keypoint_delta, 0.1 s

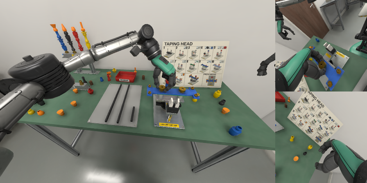R 508 194 305, 0 100 -2, -5 2 100, 40, tips 15 19 124, 23 74 126, 7 75 125, -10 41 66, -21 39 60. L 105 260 331, -1 100 -2, -88 0 48, 21, tips 14 -29 124, 23 -66 125, 6 -64 125, -10 -41 57, -22 -41 52. Base. Head 7 31. Camera 409, -1 65 76, 100 2 0

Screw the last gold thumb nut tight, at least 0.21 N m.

R500500499499499505500499496t500500500i500500500m500501500r500500499l500500500 L501500499519501503477500498t502485495i499509497m500507497r500499499l500499499 B500500500
